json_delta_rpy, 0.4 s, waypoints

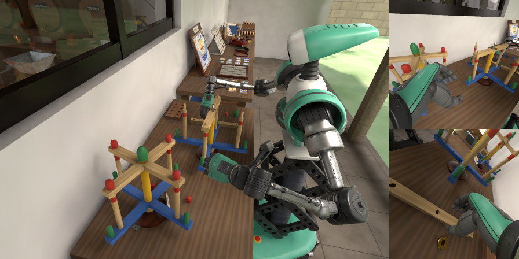R 472 -236 54, 0 0 -100, -2 100 0, 46, tips 15 16 125, 21 78 125, 4 77 125, -13 78 122, -28 80 109. L 332 408 250, -1 -65 -76, -93 28 -22, 46, tips 15 -16 124, 21 -78 125, 4 -77 125, -13 -78 121, -28 -80 109. Base. Camera 317 978 774, 17 -81 -56, -98 -22 2

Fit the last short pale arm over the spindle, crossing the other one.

{"right": {"position": {"x": 0.5, "y": 1.1, "z": -36.6}, "rotation": {"roll": 0.0, "pitch": 0.0, "yaw": -0.4}, "grip": 0.39, "thumb": {"thumb_x": 0.5, "thumb_y": 6.7, "thumb_z": -1.0}, "index": {"index_x": 0.0, "index_y": -4.3, "index_z": -0.5}, "middle": {"middle_x": 0.0, "middle_y": -3.4, "middle_z": -0.5}, "ring": {"ring_x": 0.0, "ring_y": -4.0, "ring_z": 0.0}, "little": {"little_x": 0.0, "little_y": -4.0, "little_z": 0.0}}, "left": {"position": {"x": 0.3, "y": -0.6, "z": 0.5}, "thumb": {"thumb_x": 0.1, "thumb_y": -0.2, "thumb_z": 0.0}, "middle": {"middle_x": 0.0, "middle_y": -0.1, "middle_z": 0.0}, "ring": {"ring_x": 0.0, "ring_y": 0.3, "ring_z": 0.0}, "little": {"little_x": 0.0, "little_y": -0.2, "little_z": 0.0}}, "base": {"forward": -0.5, "left": 0.0, "turn_left": 0.0}}
